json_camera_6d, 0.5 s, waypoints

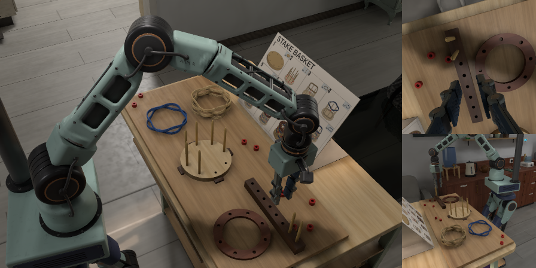R 211 157 1079, -2 70 71, -89 32 -34, 28. Base. Camera 1874, 0 -71 -70
{"arm": {"position": [0.211, 0.157, 1.079], "rotation": [0.462, 0.635, -0.619, -0.887, 0.318, -0.336], "gripper": 0.028}, "base": [0.000, 0.000, 0.000]}

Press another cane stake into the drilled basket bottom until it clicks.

{"arm": {"position": [0.246, 0.204, 1.082], "rotation": [0.462, 0.630, -0.624, -0.887, 0.321, -0.332], "gripper": 0.028}, "base": [0.000, 0.000, 0.000]}
